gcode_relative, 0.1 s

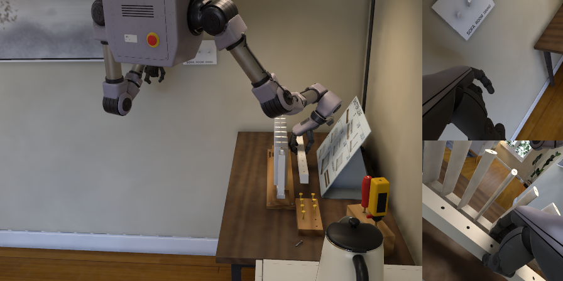R 362 -410 94, 0 0 -100, -41 91 0, 21, tips 15 30 124, 22 67 125, 5 67 125, -12 66 121, -31 61 109. L 367 287 308, -12 5 -99, -99 0 12, 35, tips 16 -12 114, 24 -81 115, 5 -43 74, -11 -40 66, -27 -38 59. Base. Camera -1327 -938 853, 81 45 -37, 47 -88 -3

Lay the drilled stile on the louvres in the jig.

T1 G91 G1 X-3.4 Y-7.0 Z16.3 A0.3 B-0.6 C-0.1 S6.8
